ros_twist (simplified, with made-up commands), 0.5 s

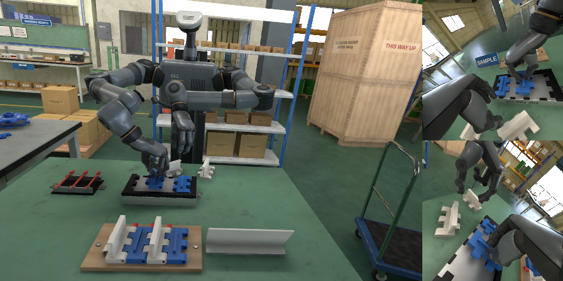R 636 -65 80, -1 5 -100, -7 100 5, 1, tips 17 37 123, 24 55 124, 6 53 124, -13 42 57. L 514 -8 120, 14 -12 -98, -81 -58 -4, 38, tips 17 -20 124, 26 -74 125, 6 -74 125, -13 -40 67. Base. Camera 1299 60 458, -93 6 -36, 4 100 8

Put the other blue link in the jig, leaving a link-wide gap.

right_twist: {linear: {x: -0.001, y: 0.000, z: -0.001}, angular: {x: 0.00, y: 0.00, z: 0.02}}
right_gripper: {position: 0.000}
right_thumb: {thumb_x: 0.000, thumb_y: 0.000, thumb_z: 0.000}
right_index: {index_x: 0.000, index_y: 0.000, index_z: 0.000}
right_middle: {middle_x: 0.000, middle_y: 0.000, middle_z: 0.000}
right_ring: {ring_x: 0.000, ring_y: 0.000, ring_z: 0.000}
left_twist: {linear: {x: -0.018, y: -0.043, z: -0.058}, angular: {x: -0.03, y: -0.04, z: 0.15}}
left_gripper: {position: 0.038}
left_thumb: {thumb_x: 0.000, thumb_y: 0.000, thumb_z: 0.000}
left_index: {index_x: 0.000, index_y: 0.000, index_z: 0.000}
left_middle: {middle_x: 0.000, middle_y: 0.000, middle_z: 0.000}
left_ring: {ring_x: 0.000, ring_y: 0.000, ring_z: 0.000}
cmd_vel: {linear: {x: 0.000, y: 0.000}, angular: {z: 0.000}}
